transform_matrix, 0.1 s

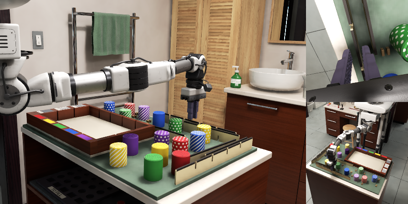R 943 -76 76, 0 0 -100, -100 0 0, 19. Base. Camera -63 -834 405, 70 69 -22, 71 -71 3
matrix: -0.004 -1.000 -0.003 0.943 -1.000 0.004 -0.005 -0.076 0.005 0.003 -1.000 0.076; gripper: 0.019
base: 0.000 0.000 0.000

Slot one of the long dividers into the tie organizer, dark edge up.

matrix: -0.005 -1.000 0.000 0.943 -1.000 0.005 -0.002 -0.076 0.002 0.000 -1.000 0.052
